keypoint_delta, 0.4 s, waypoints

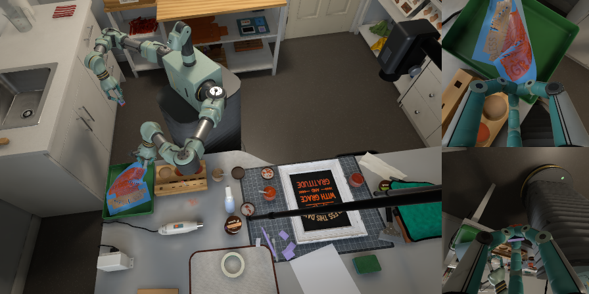R -642 1081 1020, 25 94 -24, 94 -17 30, 1, tips 0 -8 146, 7 1 146, -9 7 147. L -474 1178 649, -36 89 -29, -89 -23 40, 0, tips 0 7 132, 8 1 132, -4 -5 132. Base. Camera 1280, -6 84 53, 100 7 0

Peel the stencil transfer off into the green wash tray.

R500500500504499502495501499t500511495i485495492m515489490 L500507506500502507508504503t500488490i481506485m515512484 B500500500
